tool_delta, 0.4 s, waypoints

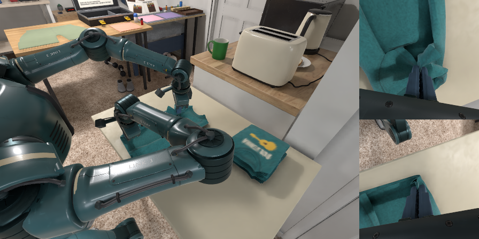R -193 523 493, -25 91 33, -55 -41 73, 3. L 10 493 613, -4 98 21, -20 -21 96, 3. Base. Camera 553, 2 67 74, 100 -3 0

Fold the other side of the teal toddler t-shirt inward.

R500487503490500500499 L490475521495495525499 B500500500
